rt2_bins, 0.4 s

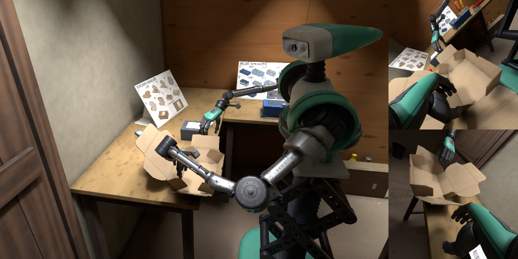R 436 -279 888, 10 12 -99, 64 75 16, 57, tips 15 11 124, 21 83 125, 4 83 125, -12 84 122, -27 85 109. L 496 126 913, 1 -6 -100, 9 99 -6, 33, tips 15 -23 124, 21 -71 125, 4 -71 125, -12 -71 122, -27 -73 109. Base. Camera 262 979 1572, 18 -87 -46, -98 -20 -1

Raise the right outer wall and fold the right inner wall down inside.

0 126 131 122 134 126 186 104 128 128 128 128 128 128 128 128 128 128 128 128 128 128 128 142 134 123 116 144 112 167 128 128 128 128 128 128 128 128 128 128 128 128 128 128 128 128 128 128
